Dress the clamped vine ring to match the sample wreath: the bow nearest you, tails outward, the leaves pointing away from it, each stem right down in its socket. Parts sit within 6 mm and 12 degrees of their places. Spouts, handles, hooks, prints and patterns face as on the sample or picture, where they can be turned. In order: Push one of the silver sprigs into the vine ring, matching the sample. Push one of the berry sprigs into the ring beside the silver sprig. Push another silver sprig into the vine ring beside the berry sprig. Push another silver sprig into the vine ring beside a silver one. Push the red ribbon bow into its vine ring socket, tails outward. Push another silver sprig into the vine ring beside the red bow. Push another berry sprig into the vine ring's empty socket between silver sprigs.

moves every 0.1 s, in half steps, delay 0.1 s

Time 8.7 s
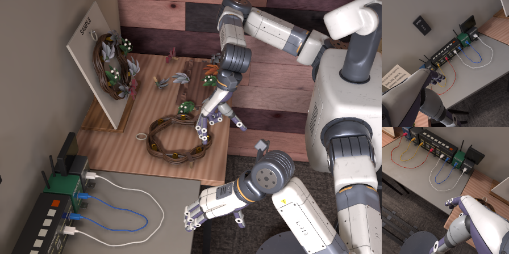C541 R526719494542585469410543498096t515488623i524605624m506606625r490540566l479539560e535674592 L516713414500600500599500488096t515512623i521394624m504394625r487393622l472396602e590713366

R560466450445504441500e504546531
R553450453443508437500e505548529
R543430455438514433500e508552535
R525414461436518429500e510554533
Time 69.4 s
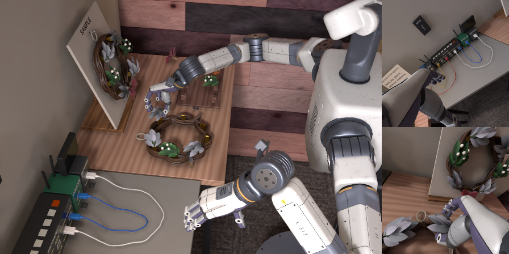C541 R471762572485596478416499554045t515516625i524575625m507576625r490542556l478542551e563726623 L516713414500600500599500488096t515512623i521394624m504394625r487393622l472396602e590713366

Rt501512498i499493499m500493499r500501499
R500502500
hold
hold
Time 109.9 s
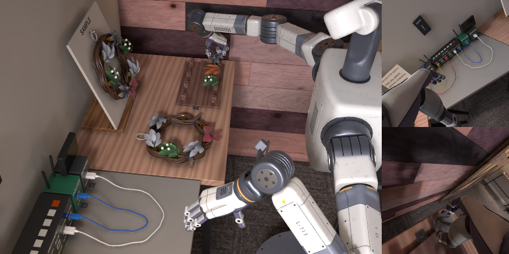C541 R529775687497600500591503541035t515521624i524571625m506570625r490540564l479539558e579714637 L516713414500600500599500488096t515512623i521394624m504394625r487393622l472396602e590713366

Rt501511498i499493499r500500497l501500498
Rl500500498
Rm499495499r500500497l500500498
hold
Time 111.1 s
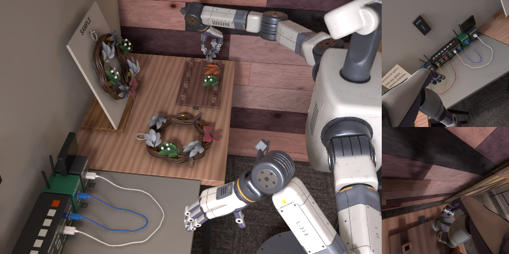C541 R521765680497599487578510562032t515522624i524569625m506568625r490541556l478541551e578711637 L516713414500600500599500488096t515512623i521394624m504394625r487393622l472396602e590713366

R416488439468432515500
R417494437468434518500e481490492
R418496435467434522500e483496492
R420496434467438525500e485500490
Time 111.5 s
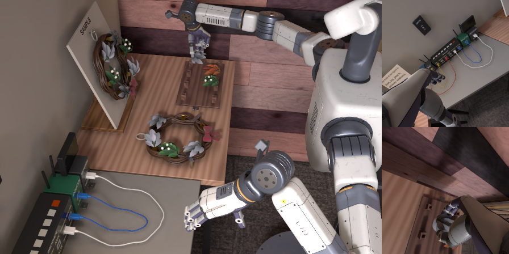C541 R505763668498594466543532584032t515522624i524569625m506568625r490543556l478541551e574710636 L516713414500600500599500488096t515512623i521394624m504394625r487393622l472396602e590713366

R425496430468438531500
R427496427468440534500
R432496421467442538500
R438498418466444540500
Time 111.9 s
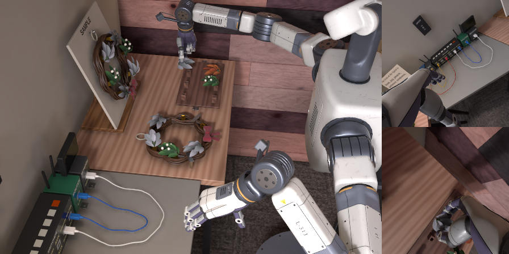C541 R491762654499584446500554584032t515522624i524569625m506568625r490543556l478541551e572710634 L516713414500600500599500488096t515512623i521394624m504394625r487393622l472396602e590713366

R446498414467446542500
R450498409467448545500
R459498404466452550500
R466500401465454551500
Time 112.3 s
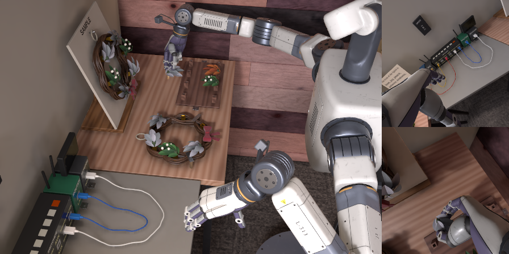C541 R480761637499571429457564564032t515522624i524569625m506568625r490543556l478541551e572715633 L516713414500600500599500488096t515512623i521394624m504394625r487393622l472396602e590713366

R473510402465456554500t501512498i499493498
R475522406467460555500e516556487
R479548417468466554500e510566477
R484568434472472549500e499570466
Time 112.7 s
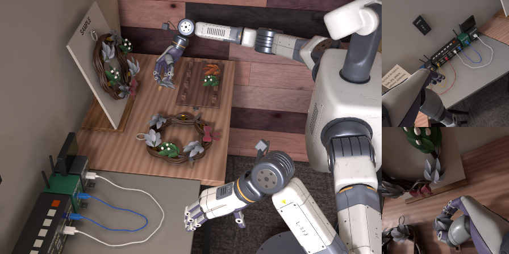C541 R475762618500554416423553534031t514522624i523569625m506568625r490543556l478541551e575724632 L516713414500600500599500488096t515512623i521394624m504394625r487393622l472396602e590713366

R491576460478482534500
R495564481
R499540494496498505500
hold
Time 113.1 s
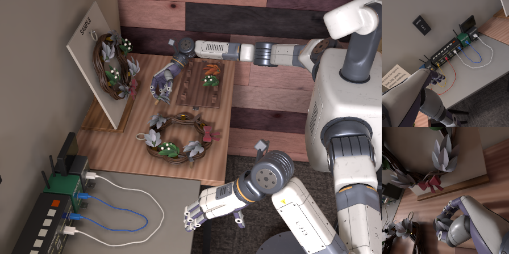C541 R473774611500543410411540519031t514522624i523569625m506568625r490543556l478541551e574735626 L516713414500600500599500488096t515512623i521394624m504394625r487393622l472396602e590713366

hold
hold
hold
Rt501506499i500497499m500498499
Rt499500500i500499500m500500501
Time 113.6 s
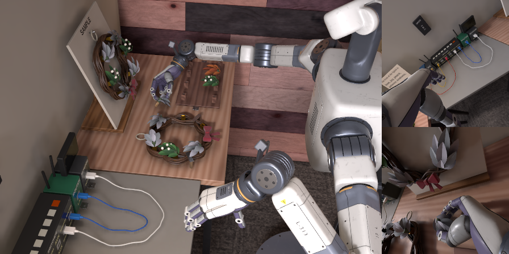C541 R473775611500543410411540519031t515522624i523569625m506567625r490543556l478541551e574736625 L516713414500600500599500488096t515512623i521394624m504394625r487393622l472396602e590713366

Rt500498500i500502500m500502500
Rt500496500i500504500m500504500
Rt500490500i500511500m500512500r500499502l500499501
Rt500484500i500518500m500518500r500497503l500498505
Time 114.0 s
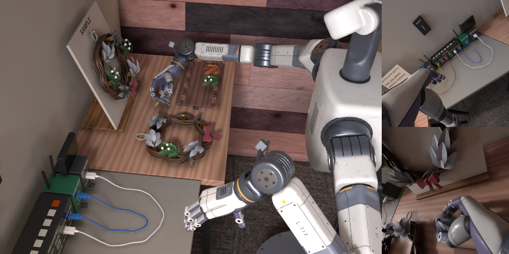C541 R473775611500543410411540519037t514519624i523572625m506570625r490543556l478541551e574736625 L516713414500600500599500488096t515512623i521394624m504394625r487393622l472396602e590713366

Rt500488500i500514500m500515500r500498506
Rr500499504
hold
Rt501500500r500500502l501500502
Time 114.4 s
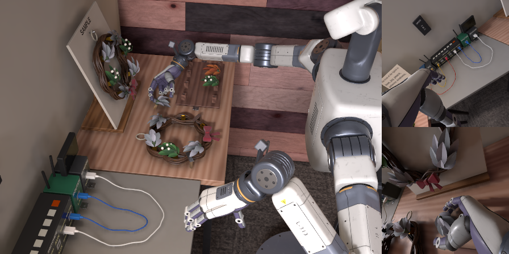C541 R473775611500543410411540519067t514506624i523588625m506587625r490541561l478539556e574736625 L516713414500600500599500488096t515512623i521394624m504394625r487393622l472396602e590713366

hold
R499500502r500500502
R499498507r500500502l500500502
R500494513r500500502
R500488523r500500502l500500502
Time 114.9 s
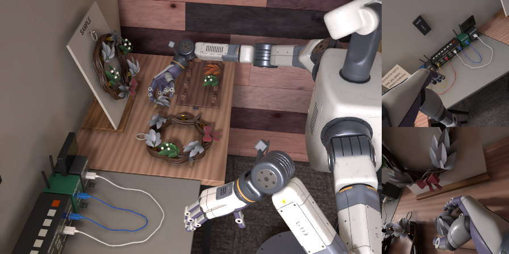C541 R473775611500543410411540519067t515506624i523588625m506587625r490540564l479539558e573736625 L516713414500600500599500488096t515512623i521394624m504394625r487393622l472396602e590713366

R500484533r500500502
R500482538
R500482538
R500486528
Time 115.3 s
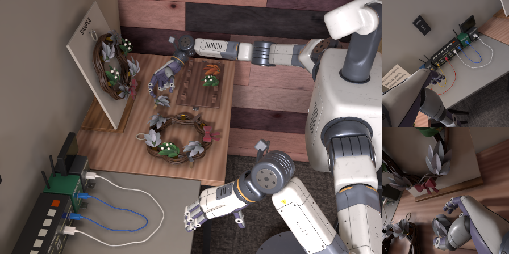C541 R473772616500543410411540519067t515506624i523588625m506587625r490540566l478539560e571733625 L516713414500600500599500488096t515512623i521394624m504394625r487393622l472396602e590713366

R500492516
hold
hold
hold
R504498495516510500500t500494500i500506500m500506500
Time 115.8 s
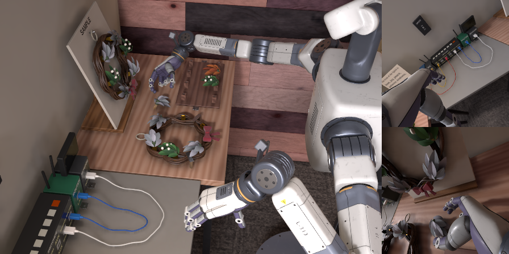C541 R473771620500543410411540519067t515506624i523588625m506587625r490540566l478539560e570732625 L516713414500600500599500488096t515512623i521394624m504394625r487393622l472396602e590713366

R507494488532520498500
R512492482544528496500
R513490477545532498500
R514492476546536500500
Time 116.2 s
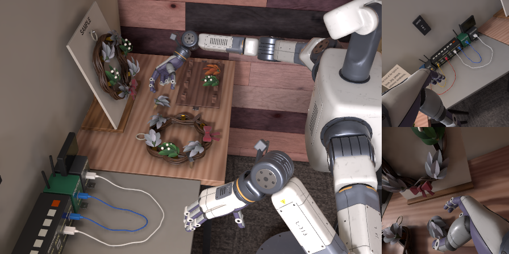C541 R474770619492557418414537535078t515501624i524593625m506593625r490540566l478539560e580731631 L516713414500600500599500488096t515512623i521394624m504394625r487393622l472396602e590713366

R514492473544538502500
R514494473542540505500
R512494472541542507500
R511494473540542511500
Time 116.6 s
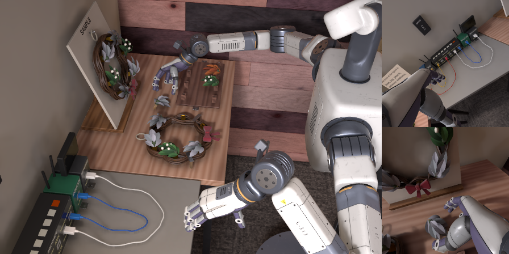C541 R476770615475577442425523562079t515500624i524594625m506593625r490540566l478539560e590724638 L516713414500600500599500488096t515512623i521394624m504394625r487393622l472396602e590713366

R511494476536542513500
R507496485524530511500
Re492504497
hold
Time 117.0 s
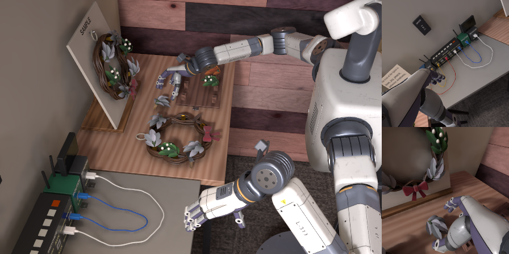C541 R478769611458585469443502582079t515500624i524594625m506593625r490540566l478539560e590727637 L516713414500600500599500488096t515512623i521394624m504394625r487393622l472396602e590713366

R499500502
R500500500500500500500
hold
hold
R495512496t500506500i500494500m500495500
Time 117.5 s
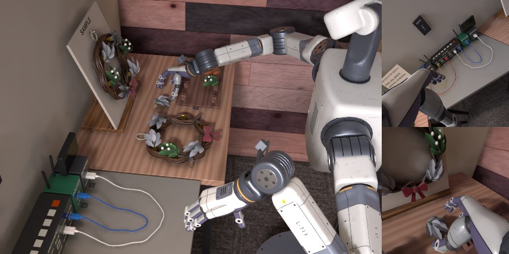C541 R478769612457585471444500583079t515500624i524594625m506593625r490540566l478539560e590726637 L516713414500600500599500488096t515512623i521394624m504394625r487393622l472396602e590713366

R488524493500502500500
R483536489i500494500m500495500
R482536488t500505500i500494500m500495500
R484534488t500505500i500494500m500495500
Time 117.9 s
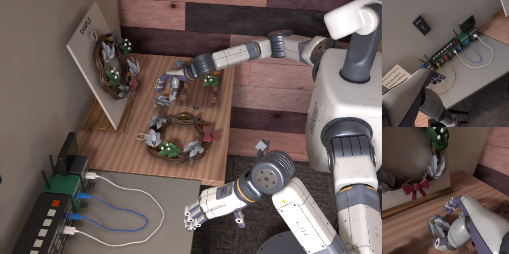C541 R475774610456585471445500583067t515505624i523587625m506588625r490540566l478539560e588729635 L516713414500600500599500488096t515512623i521394624m504394625r487393622l472396602e590713366

R486528489t500505500i500494500m500495500
Rt500505500i500495500m500495500
R495508496t500505500i500495500m500495500
Rt500504500i500495500m500495500
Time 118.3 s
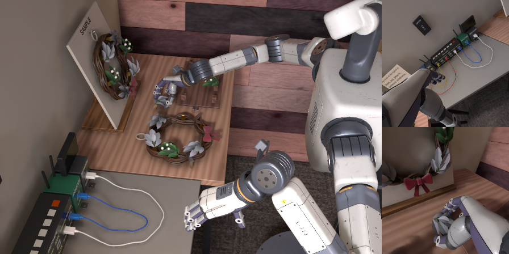C541 R473778609456585471445500583055t515511624i523580625m506582625r490540566l478539560e585732633 L516713414500600500599500488096t515512623i521394624m504394625r487393622l472396602e590713366

Rt500499500i500500501m500495500
Rt500502500i500499500m500499500
Rt500508500i500498500m500499500r500500498l501500499
Rt500513499i500495499m500497499r500500497l501500497
Rm500496499
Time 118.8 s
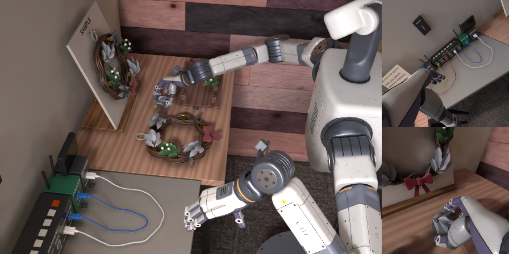C541 R473778608456585471445500583052t515513625i524579625m506579625r490540565l479539559e585732633 L516713414500600500599500488096t515512623i521394624m504394625r487393622l472396602e590713366

Rt500512498i499493499m500494498r500500497l501500497
Rm500493499r500500497l501500497
Ri499493500
R501486498503496500500r500500497l500500498
R507466495509486502500l500500498
R515448484519472502500
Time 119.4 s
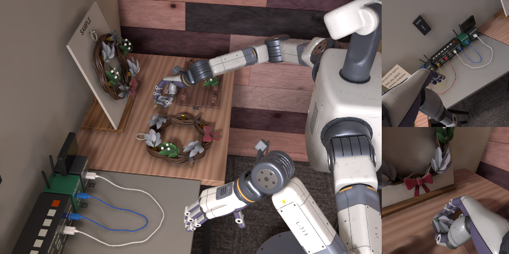C541 R473778608457585471445500583047t515515624i523577626m506577625r490540560l479539554e585732633 L516713414500600500599500488096t515512623i521394624m504394625r487393622l472396602e590713366

R527446473530454501500t501510499r500501498l500501498
R537452460536442500500
R543462455538436500500
R547470450537434499500i500495499r499501498l500501499
